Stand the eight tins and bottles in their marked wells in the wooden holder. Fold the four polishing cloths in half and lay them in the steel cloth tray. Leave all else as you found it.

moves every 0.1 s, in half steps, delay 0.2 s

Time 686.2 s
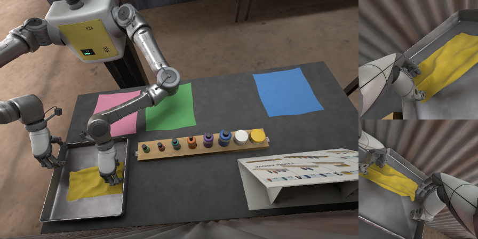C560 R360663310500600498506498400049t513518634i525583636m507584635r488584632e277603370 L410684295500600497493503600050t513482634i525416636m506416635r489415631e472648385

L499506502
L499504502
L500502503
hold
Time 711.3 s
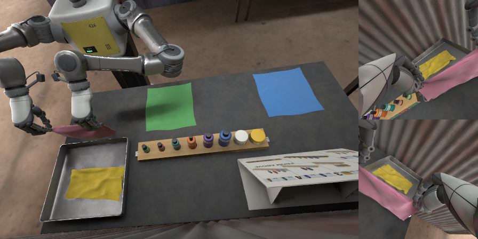C560 R353640330500600497505497400000t518544633i524558635m506557635r488552632e268590383 L403640331500600498496502600000t517458633i526443635m506443635r489449631e478623389

Rt501514495 Lt501486495
R500498503t501514495 Lt501486495
Rt501514495 Lt501486495
Rt501514494 Lt501486495
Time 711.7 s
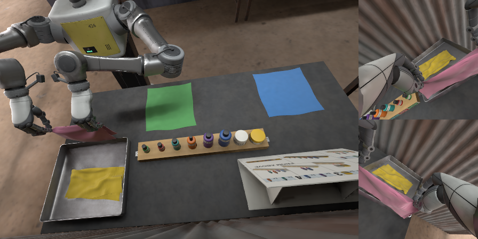C560 R353640330500600497505497400000t518544633i524558635m506557635r488552632e268590383 L402640331500600498496502600000t517458633i526443635m506443635r489449631e478623389

Rt501514494 Lt501486495
Rt501514494 Lt501486495
Rt501514495 Lt501486495
Rt501514495 Lt501486495
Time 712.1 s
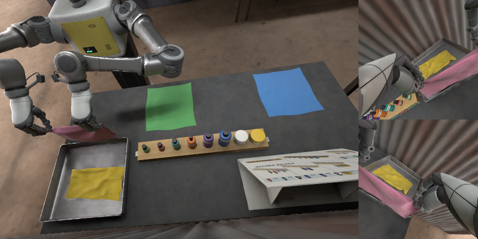C560 R353640330500600497505497400000t518544633i524557635m506557635r488552632e268590383 L402640330500600498496502600000t517458633i526443635m506443635r489449631e478623389

R500496500t501514495 L500498500t501486495
R501496496t501514495 L501496498t501486495
R502494490502498501500t501512495i499492497 L503494495502498501500t501486495
R504492483503498500500t501512496 L504490491t501486495
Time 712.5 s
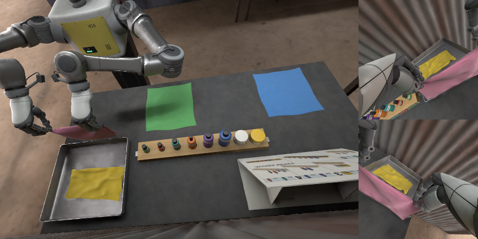C560 R353640330500600497505497400000t518546633i524555634m506557635r488552632e268590383 L402640330500600498496502600000t517458633i526443635m506443635r489449631e478623389

R503492478503498500500t501512496 L502490487503498500500t501486495
R504494473t501512496 L501492484503496500500t501486495
R502498472500498500500t501512495m500495497 L504498481t501486495
R504502473t501512495 L504502476t501486495
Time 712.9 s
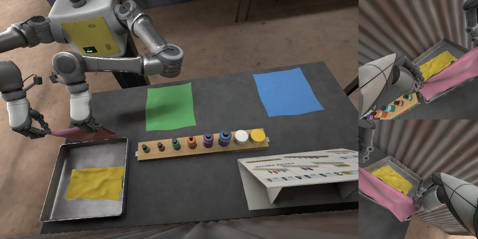C560 R354639326500600499506499400000t518547633i525556635m506557635r488552632e270590382 L403639328500600499495501600000t517458633i526443635m506443635r489449631e477622389

R503508475500500500500t501512495 L503508478t501486495
R500512478t501512495 L502512480t501486495
R500518486t501512495 L500518486t501486495
R502522494t501512495 L500522493t501486495
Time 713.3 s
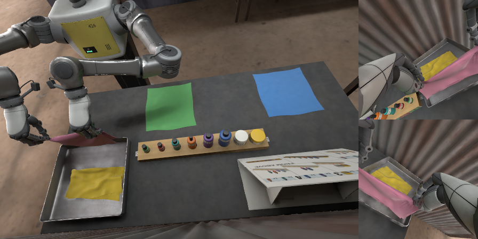C560 R355640320500600500507500400000t518547633i525556635m507557635r488552632e273592380 L404640323500600500493500600000t517458633i526443635m506443635r489449631e476622388

R500524500t501512495 L500524503t501486495
R498524506t501512495 L501524506t501486495
R499524509t501512495 L500526507t501486495
R500524507t501512495 L500526507t501486495
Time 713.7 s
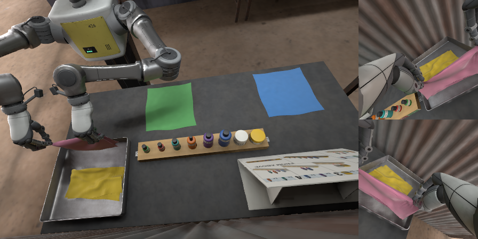C560 R355644317500600500507500400000t518547633i525556635m507557635r488552632e273595379 L404644320500600500493500600000t517458633i526443635m506443635r489449631e476625388

R501524506t501512495 L500524507t501486495
R501522506t501512495 L501522506t501486495
R499520502t501512495 L500520500t501486495
R499520494t501512495 L499520494t501486495
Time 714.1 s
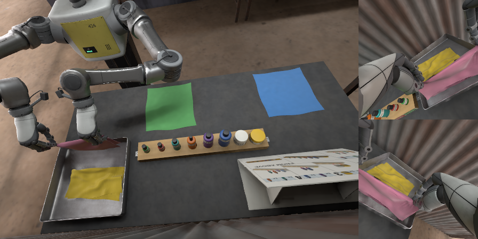C560 R355650318500600500507500400000t518547633i525556635m507557635r488552632e272597378 L404650322500600500493500600000t517458633i526443635m506443635r489449631e477629388

R500520486t501512495 L500520486t501486495
R503522478t501512495 L502522480t501486495
R503524475t501512495 L503522475t501486495
R502524472t501512495 L502522472t501486495
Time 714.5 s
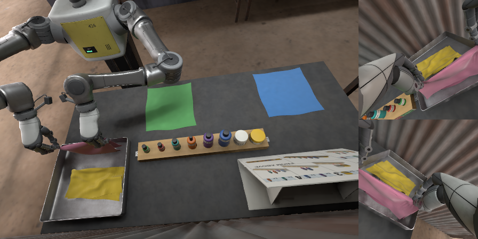C560 R355655316500600500507500400000t518547633i525556635m507557635r488552632e273600378 L404655320500600500493500600000t517458633i526443635m506443635r489449631e476632389

R501522471t501512495i498490496 L503522471t501486495
R501524471t501512495 L502524472t501486495e487506494
R502524472t501512495 L502526472t501486495
R502524472t501512495 L502524472t501486495
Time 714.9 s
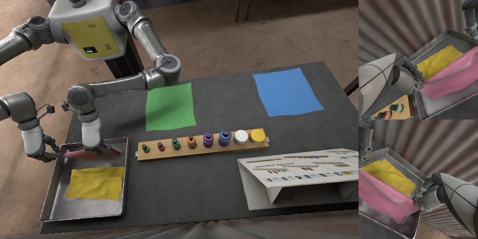C560 R355661310500600500507500400000t518547633i525556635m507557635r488552632e276603376 L404661313500600500493500600000t517458633i526443635m506443635r489449631e474634388

R502526472t501512495 L502526472t501486495
R502526472t501512495 L502526472t501486495
R501528474t501512495 L501526474t501486495
R503528475t501512496 L503528475t501486495
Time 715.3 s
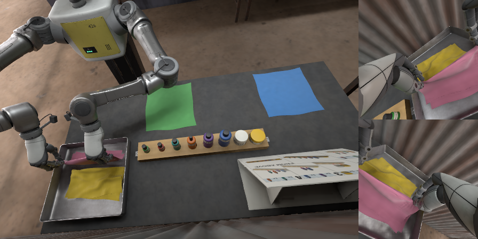C560 R356667303500600500507500400000t518547633i525555635m507557635r488552632e279607374 L405667307500600500493500600000t517458633i526443635m506443635r489449631e472636387

R501526474t501512495 L503528475t501486495
R502526477t501512495 L502526477t501486495
R500524478t501512495 L502524477t501486495
R502522480t501512495 L503522478t501486495
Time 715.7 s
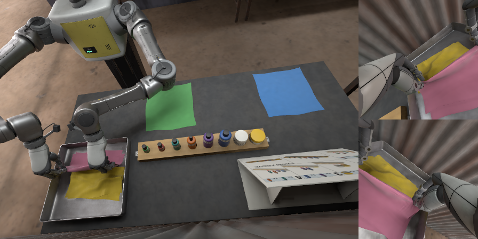C560 R356673297500600500507500400000t518547633i525556635m507557635r488552632e283612372 L405673300500600500493500600000t517458633i526443635m506443635r489449631e469639386

R502522480t501512495 L502520480t501486495
R500520478t501512495 L501520481t501486495
R501518481t501512495 L501518481t501486495
R500516486t501512495 L501516484t501486495
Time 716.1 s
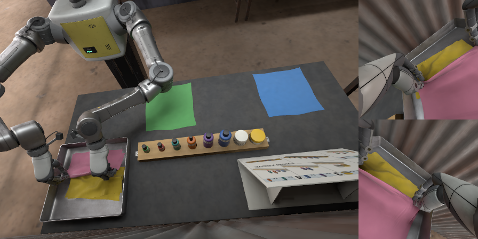C560 R357679292500600500507500400000t518547633i525556635m507557635r488552632e286616371 L406679295500600500493500600000t517458633i526443635m506443635r489449631e465641385

R501512491t501512495 L500510490t501486495
R502506494t501512495 L501506496t501486495
Rt501511495 L501502498t501486495
Rt501511495 Lt501486495
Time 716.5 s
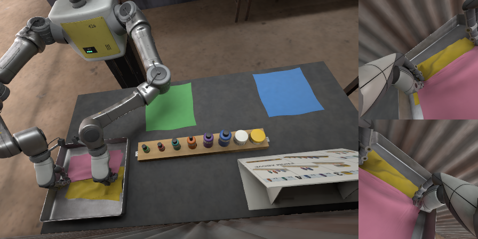C560 R357683288500600500507500400000t518548633i525556635m507557635r488552632e289618370 L406682291500600500493500600000t517458633i526443635m506443635r489449631e463642384

R499498502t501511496 Lt501486495
Rt501512496 Lt501486495
Rt501512496 Lt501486495
Rt501512495 Lt501486495
Rt501512495m500494498 Lt501486495
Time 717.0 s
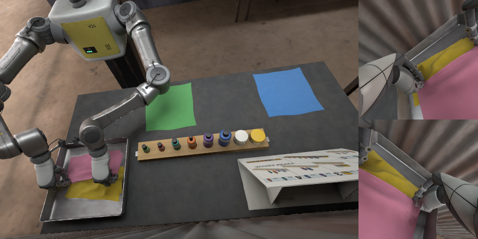C560 R357683287500600500507500400000t518547633i525555635m507557635r488552632e289619370 L406683291500600500493500600000t517458633i526443635m506444635r489449631e462643384

Rt501512495 Lt501486495
Rt500510496i498492497m499495498r500501500 Lt501488496i497508497m500504498r500499500
Rt500503499i499498499m499500499r500505500 Lt500494498i498503498m500500499r500495500
R499496502t499495501i500504500m500504500r500508500 L502498501t500500501i499497500m500496500r500492500
Rt499492502i500505500m500505500r500508500 Lt499503501i500495500m500495500r500492500
Rt499492501i500504500m500505500r500506500 Lt499504501m500495500r500493500
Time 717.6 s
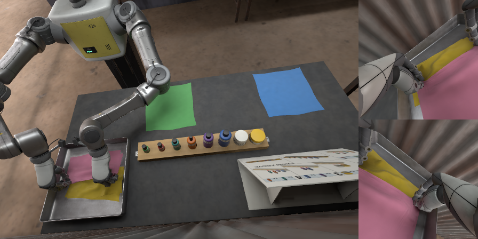C560 R357683287500600500507500400000t518547633i525556635m506557635r488553632e289619370 L406683291500600500493500600000t517458633i525443635m506443635r489447631e462643384

R500498503 Lm500498500
Lt500501500
hold
Rt499497500i500504500m500503500r500504500 L499496502t500503500i500497500m500497500r500497500
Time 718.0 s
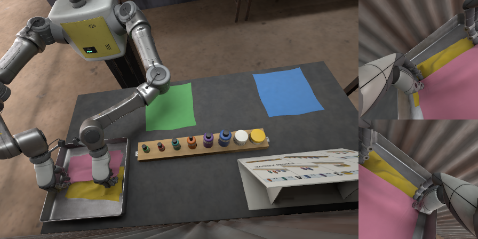C560 R357683287500600500507500400006t517539634i525561635m506562635r488562631e289619370 L406683290500600500493500600007t517461634i525438635m506438635r489438631e462643384

R500498500 L500496500
R501496498t499497500m500503500r500504500 Lt499503500i500497500m500496500r500496500
R501496498t499496500i500504500m500504500r500504500 L500498497t499504500i500496500m500496500r500496500
R501496498 L500496497
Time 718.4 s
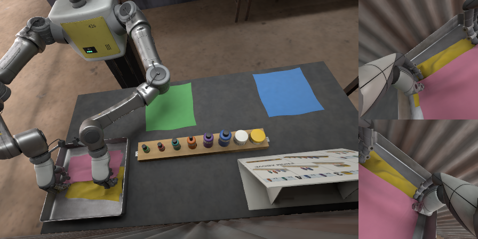C560 R357683287500600500507500400012t516536634i525565635m506565635r488565631e290619370 L406683290500600500493500600012t516464634i525435635m506435635r489435631e462642384

R500496497t499495500i500506500m500506500r500505500 L500496497t499506500i500494500m500495500r500495500
R500494497t500498500i500502500m500502500r500502500 L500494497t500502500i500497500m500498500r500498500
R501492498t499495500i500505500m500505500r500505500 L500492497t499505500i500495500m500495500r500495500
R501488498t500498500i500502500m500502500r500502500 L501488498t500502500i500498500m500498500r500497500
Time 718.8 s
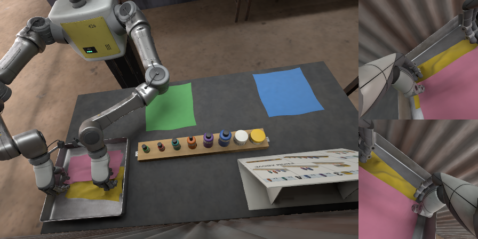C560 R357682286500600500507500400022t515532634i525570635m506570635r488570631e290619370 L406682289500600500493500600022t515469634i525430635m506430635r489430631e461642384

R501482498t499495500i500505500m500505500r500505500 L501484498t499505500i500495500m500495500r500495500
R502478501t500498500i500502500m500502500r500502500 L502478501t500502500i500498500m500498500r500498500e495484494
R499474504t499495500i500505500m500505500r500505500 L499472504t499505500i500495500m500495500r500495500
R499470509t500498500i500502500m500502500r500502500 L500468507t500502500i500498500m500498500r500498500
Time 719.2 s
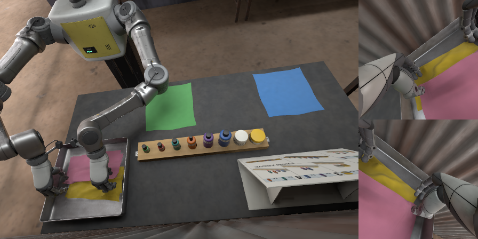C560 R357680285500600500507500400030t515528634i525574635m506574635r488575632e291618369 L406680288500600500493500600030t515472634i525426635m506426635r489425631e461641383

R499468512t499495500i500505500m500505500r500505500 L500468510t499505500i500495500m500495500r500495500
R499468516t500498500i500502500m500502500r500502500 L500468517t500502500i500498500m500498500r500498500
R498468528t499495500i500505500m500505500r500505500 L499468529t499505500i500495500m500495500r500495500
R498466538498500499500t500498500i500502500m500502500r500502500 L498468538498500499500t500502500i500498500m500498500r500498500
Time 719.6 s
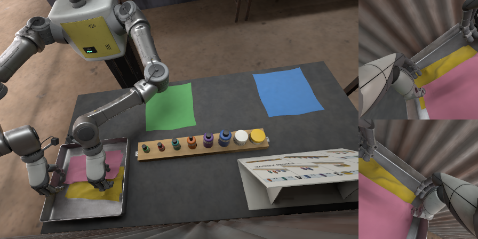C560 R357674286500600500507500400039t514524634i525578635m506579635r488579632e290615370 L406674289500600500493500600039t514476634i525421635m506422635r489421631e462637383

R496466544t499495500i499505500m500504500r500505500 L497468542t499505500i500496500m500495500r500496500
R497468547t500498500i499502500m500501500r500502500 L497468547t500502500i500499500m500498500r500498500
R497470547500500500500t499495500i500504500m500504500r500504500 L496470548500500500500t499505500i500496500m500495500r500495500
R497476549t500498500i500501500m500502500r500501500 L497476549t500502500i500498500m500499500r500498500e518488505
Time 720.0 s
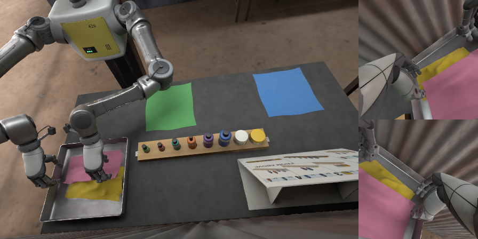C560 R356667294500600498507498400047t513520634i525583635m506583635r488583632e284610372 L405667297500600498493502600047t513481634i525417635m506417635r489417631e467636384

R497484554t499495500i500504500m500505500r500504500 L495484553t499505500i500495500m500496500r500496500
R497488557t500498500i500502500m500502500r500502500 L496490555t500502500i500498500m500499500r500499500
R496492558t499496500i500504500m500504500r500504500 L496494558t499504500i500496500m500496500r500497500
R497496561t500498500i500502500m500501500 L498496559t500502500i500498500m500498500
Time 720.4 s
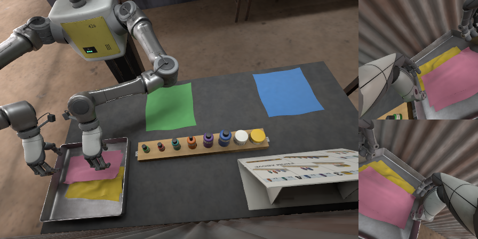C560 R356663304501600498506498400055t513516634i525586635m506587635r488587632e278605374 L405663308500600498493502600055t513485634i525414635m506414635r489413631e472634387

R497498561t500497500i500503500m500503500r501503500 L497498561t500503500i500497500m500497500r500497500
R496498558 L496498558
R496498555t500498500i500502500r500502500 L496496555m500498500r500498500
R497498547 L496498548
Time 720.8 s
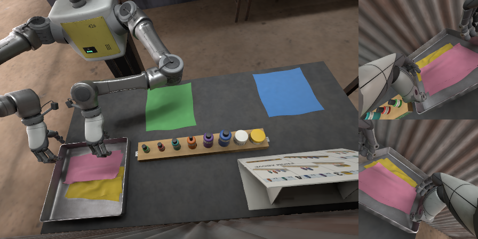C560 R355662317501600498506497400061t512513634i525589635m506589635r489590632e273603377 L404662320500600497493503600061t512488634i525411635m506411635r489410631e477636390

R499498533 L498498535
R501498520 L499498519
L500500507
L500500503500500500500
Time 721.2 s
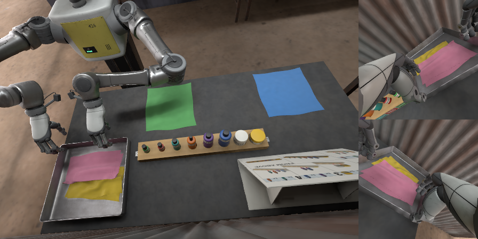C560 R354662326501600498506498400063t512511634i525590635m506590635r488591632e269601379 L403662329500600498493502600063t512488634i525410635m506409635r488409631e480637392

hold
hold
B499502500
B496508500
B491516500
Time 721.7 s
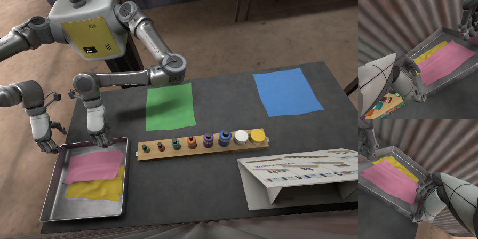C560 R354662326500600498506498400063t512511634i525590635m506590635r488591632e269601379 L403662329500600498493502600063t512488634i525410635m506409635r488409631e480637392

B487525500
B483534500
B479541500
B475547500
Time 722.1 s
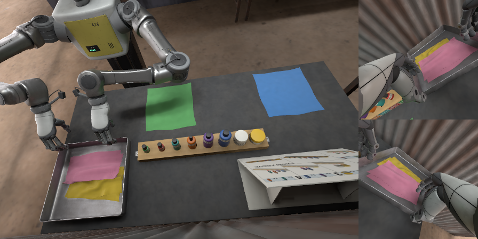C560 R360662329501600499506499400063t512511634i525590635m506590635r488591632e276601383 L409662333500600498493502600063t512488634i525410635m506409635r488409631e486637396

B472552501
B470556501
B469559500
B468561500
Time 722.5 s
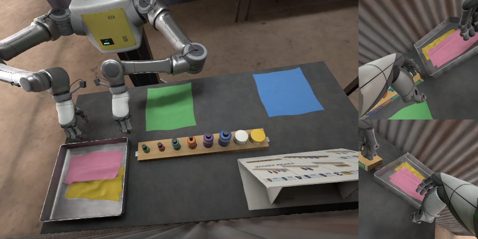C560 R380662341501600499507499400063t512511634i525590635m506590635r488591632e295601395 L429662345500600498493502600063t512488634i525410635m506409635r488409631e505637408

B468561501
B469560501
B470557500
B472553500
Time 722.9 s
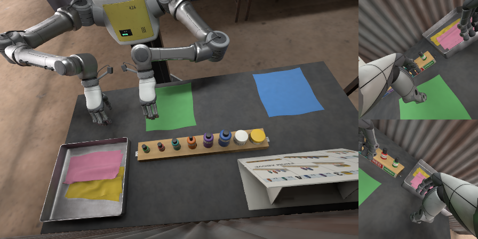C560 R405662357500600498507498400063t512511634i525590635m506590635r488591632e320601410 L454662361500600498493502600063t512488634i525410635m506409635r488409631e530637423

L496498502 B475549500
B478543500
B481535500
B485527501
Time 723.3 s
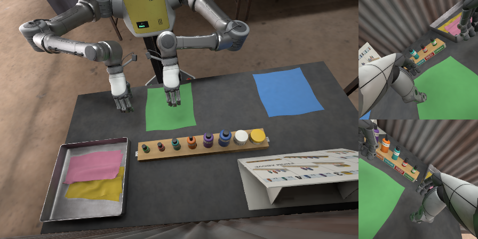C560 R428662371500600498507498400063t512511634i525590635m506590635r488591632e343601424 L477662375500600498493502600063t512488634i525410635m506409635r488409631e553637437

B490519500
B495510500
hold
hold
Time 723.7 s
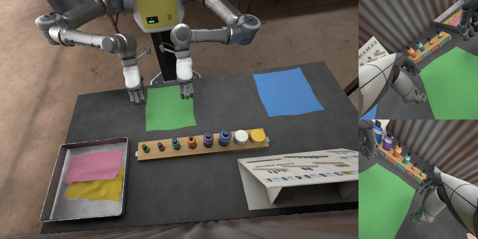C560 R440662379500600498507498400063t512511634i525590635m506590635r488591632e354601431 L489662382500600498493502600063t512488634i525410635m506409635r488409631e565637445

hold
hold
R501496506
hold
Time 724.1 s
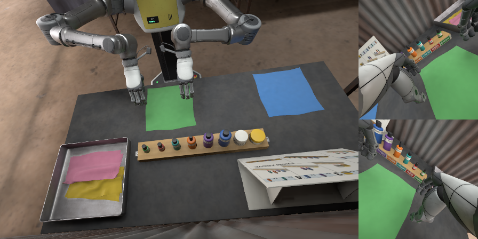C560 R440662378500600499507499400063t512511634i525590635m506590635r488591632e355601432 L489662382500600498493502600063t512488634i525410635m506409635r488409631e566637445

hold
hold
R500504503m500501500 L500504503t500501500i500499500
R500512503t500499500i500501500 L502512501m500499500r500499500
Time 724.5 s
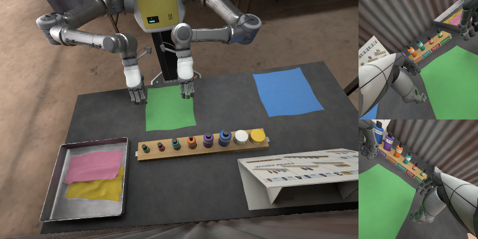C560 R440662379500600498507498400063t512511634i525590635m506590635r488591632e355601432 L489662382500600498493502600063t512488634i525410635m506409635r488409631e566637445

R502524501 L503524500
R501534498t500499500i500501500m500501500r500501500 L504536498t500501500i500499500r500499500
R502542497 L502542497
R501544498t500499500i500501500 L502544497t500501500r500499500
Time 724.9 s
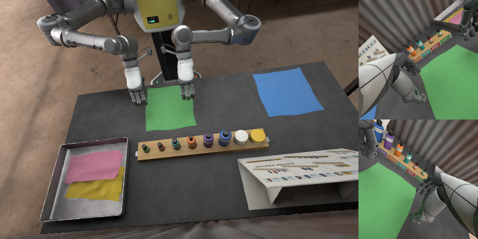C560 R440665379500600499507499400064t512511634i525591635m506591635r488591632e355603431 L490665382500600498493502600064t512489634i525409635m507409635r488408631e566639446

R501544498497500500500 L504544498
R501542498 L504542498
R502540501 L503540500
R502536501 L502538501
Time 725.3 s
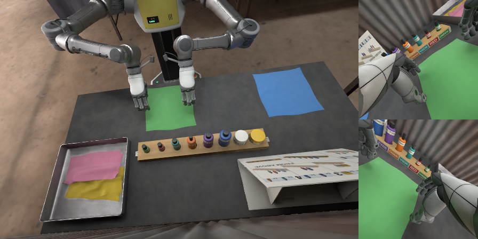C560 R441673378500600499507498400066t512510634i525592635m506592635r488592632e356608430 L490674381500600498493502600065t512490634i525408635m507408635r488408631e566645447

R500530500 L502532501
R499526502 L500524500
R500520503 L499518502
R500514503 L500516503e500506503
